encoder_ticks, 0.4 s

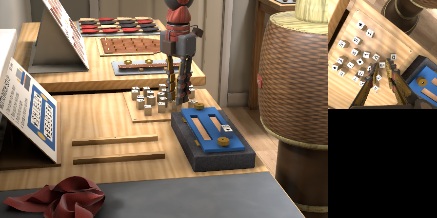R joints -16 17 45 102 0 17 -31, 455 120 43, -1 0 -100, -73 68 0, 24. Torso joints 261. Camera 527 1555 555, -2 -93 -36, -100 2 1
1869,2239,2558,3207,2043,2237,1698,24,261

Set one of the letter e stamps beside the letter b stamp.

1868,2246,2560,3202,2042,2234,1699,13,261
